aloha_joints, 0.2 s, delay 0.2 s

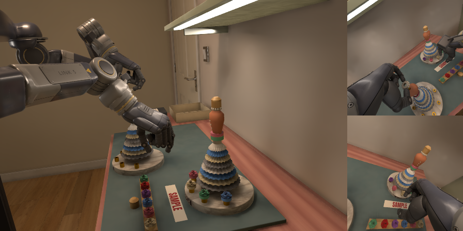R joints 61 81 -98 118 42 -72 87, 477 -208 992, 6 16 -98, 94 -34 0, 22, tips 15 21 124, 16 72 125, 6 43 75, -10 40 66, -21 39 60. L joints 23 75 -64 118 52 -101 70, 422 14 1111, -3 -15 -99, -99 17 0, 11, tips 18 -29 106, 18 -64 108, 6 -45 63, -10 -43 56, -22 -42 51. Torso joints 630. Base. Camera 422 -805 1245, 16 95 -27, 98 -19 -7
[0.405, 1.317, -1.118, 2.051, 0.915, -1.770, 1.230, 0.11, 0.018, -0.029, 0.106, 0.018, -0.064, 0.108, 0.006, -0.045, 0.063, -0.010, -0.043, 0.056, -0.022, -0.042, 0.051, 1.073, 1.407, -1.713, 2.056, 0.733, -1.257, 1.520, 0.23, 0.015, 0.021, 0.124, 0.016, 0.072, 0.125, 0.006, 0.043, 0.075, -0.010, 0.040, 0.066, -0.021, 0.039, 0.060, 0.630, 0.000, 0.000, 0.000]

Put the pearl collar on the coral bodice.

[0.415, 1.301, -1.133, 2.055, 0.899, -1.758, 1.225, 0.00, 0.017, -0.032, 0.105, 0.019, -0.058, 0.106, 0.006, -0.045, 0.063, -0.010, -0.043, 0.056, -0.022, -0.042, 0.051, 1.073, 1.407, -1.712, 2.056, 0.734, -1.257, 1.520, 0.23, 0.015, 0.020, 0.125, 0.015, 0.072, 0.125, 0.006, 0.043, 0.074, -0.010, 0.040, 0.066, -0.021, 0.039, 0.060, 0.630, 0.000, 0.000, 0.000]
